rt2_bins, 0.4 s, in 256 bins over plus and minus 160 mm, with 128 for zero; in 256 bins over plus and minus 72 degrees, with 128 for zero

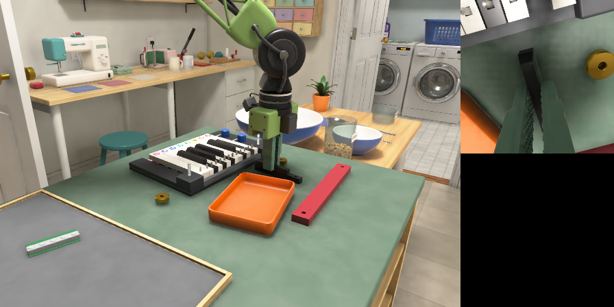R 952 121 850, 0 0 -100, 58 81 0, 10. Camera 910 -559 1158, -6 93 -37, 100 7 1

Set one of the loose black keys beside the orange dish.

0 128 128 127 128 128 127 205
